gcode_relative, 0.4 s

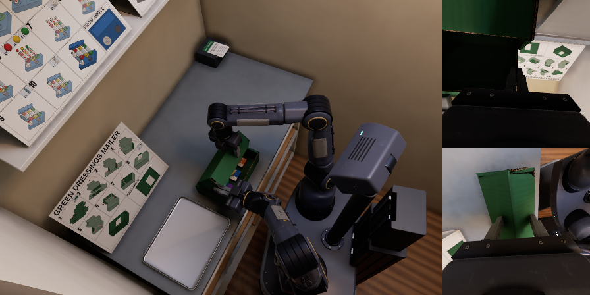R 415 -169 188, -11 3 -99, -96 26 12, 58. L 432 -33 132, 93 -24 -28, 25 97 0, 2. Base. Camera 180 425 1364, 20 -45 -87, -96 -25 -9

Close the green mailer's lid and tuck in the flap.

T1 G91 G1 X-0.2 Y-0.1 Z-0.8 A0.1 B0.3 C-0.1 S57.3
T2 G91 G1 X0.0 Y0.0 Z0.0 A0.0 B0.0 C0.0 S18.0
